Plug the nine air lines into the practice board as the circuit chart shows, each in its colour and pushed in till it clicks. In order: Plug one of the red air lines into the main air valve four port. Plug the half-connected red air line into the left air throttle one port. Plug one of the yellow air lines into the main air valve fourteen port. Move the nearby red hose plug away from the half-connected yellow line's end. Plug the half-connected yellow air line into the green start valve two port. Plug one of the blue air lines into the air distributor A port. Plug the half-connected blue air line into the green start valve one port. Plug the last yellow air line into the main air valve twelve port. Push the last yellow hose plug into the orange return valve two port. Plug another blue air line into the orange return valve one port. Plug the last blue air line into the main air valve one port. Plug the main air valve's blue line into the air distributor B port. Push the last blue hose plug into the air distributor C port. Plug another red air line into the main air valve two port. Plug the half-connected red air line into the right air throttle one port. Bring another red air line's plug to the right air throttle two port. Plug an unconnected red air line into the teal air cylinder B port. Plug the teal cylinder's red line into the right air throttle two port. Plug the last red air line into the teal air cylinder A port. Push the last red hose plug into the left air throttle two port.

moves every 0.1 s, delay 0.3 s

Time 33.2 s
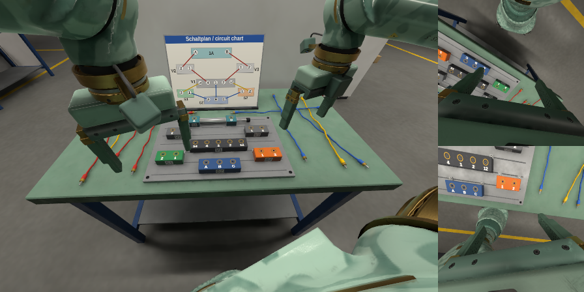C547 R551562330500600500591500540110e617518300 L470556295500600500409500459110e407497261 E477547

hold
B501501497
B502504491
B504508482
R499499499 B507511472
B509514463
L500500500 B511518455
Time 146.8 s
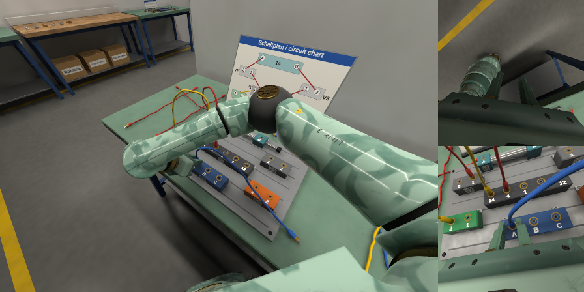C547 R480609333542574553579500438013e525544317 L386582268500600500489500599034e365536199 E485547

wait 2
R501502501
R501505500
R500508500
R500510501
R501511501
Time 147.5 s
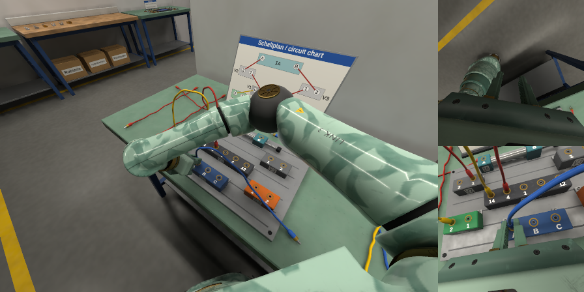C547 R480609334542573553579500438013e525544317 L386582268500600500489500599034e365536200 E485547

hold
hold
hold
R501505501
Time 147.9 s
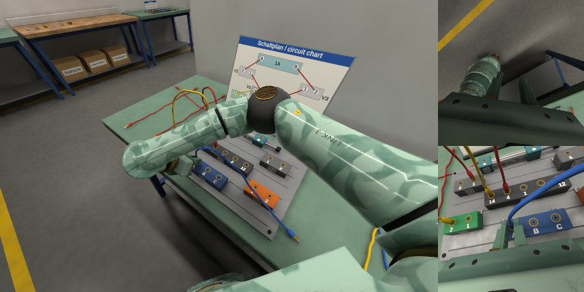C547 R480609334543572554579500438013e524545317 L386582268500600500489500599034e365536200 E485547

R501501501
R500500501
hold
hold
hold
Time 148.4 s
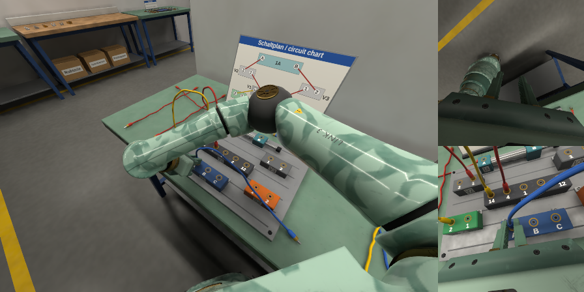C547 R480609333542574553579499438013e525544317 L386582268500600500489500599034e365536199 E485547

hold
R500500500500500500500
hold
hold
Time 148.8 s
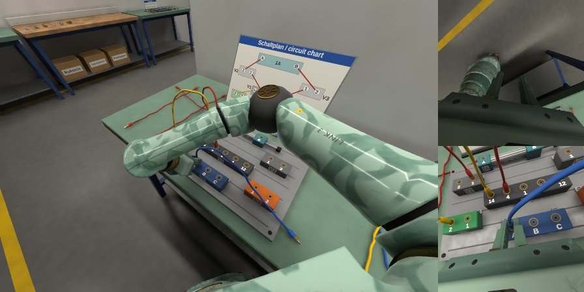C547 R480609333542574553579499438013e525544317 L386582268500600500489500599034e365536199 E485547

hold
R500500500500500500514
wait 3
R499498498
R495492492
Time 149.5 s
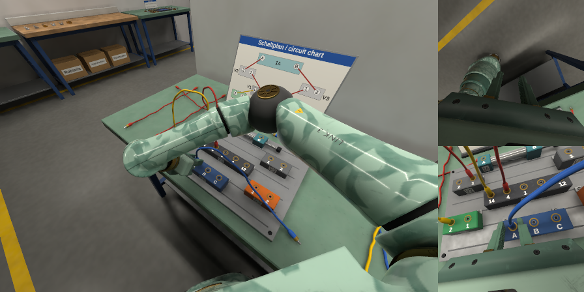C547 R480609333542574553579499438027e525544317 L386582268500600500489500599034e365536199 E485547

R490485486
R490477484499500501500
R495471486497501503500
R507465494494503506500
R517460501491504507500
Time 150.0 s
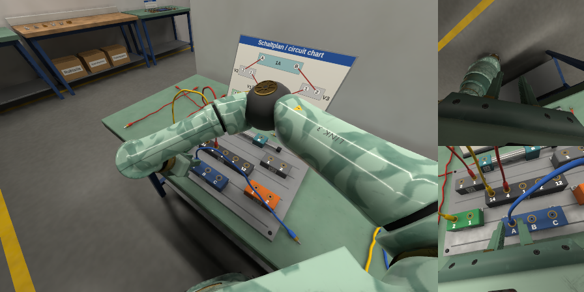C547 R477604329542574553579499438027e521538315 L386582268500600500489500599034e365536199 E485547

R521458503490505508500
R522457503490506508500
R526459502490507508500
R531464500491509509507
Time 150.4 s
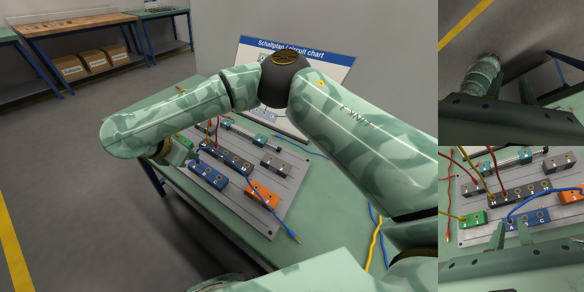C547 R481588327537582543576500435027e532525319 L386582268500600500489500599034e365536199 E485547

R538471497493512508500
R545479493494514506500
R548489490496516505500
R550497488497517504500
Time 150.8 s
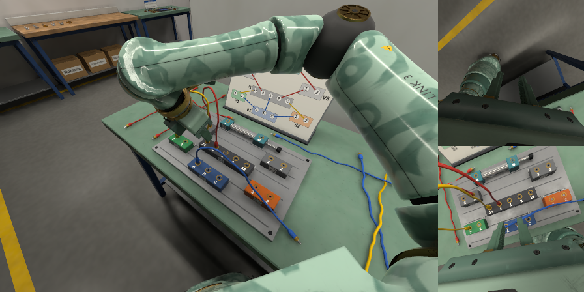C547 R493571328529592527568500427034e552514321 L386582268500600500489500599034e365536199 E485547

R551501488497518503500
R551502487498518502500
R550502487498518502500
R549504488498518503500
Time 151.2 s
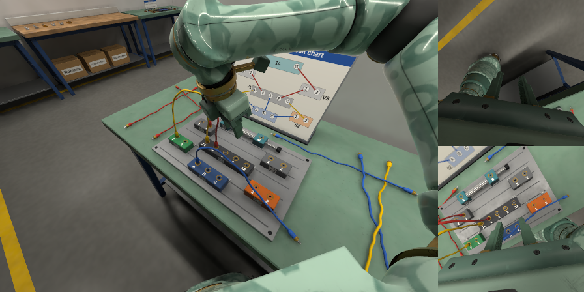C547 R514567324527595516549501413034e575510318 L386582268500600500489500599034e365536199 E485547

R549506491498518504500
R548508494498517505500
R547511496499517506500
R546513499499517507500
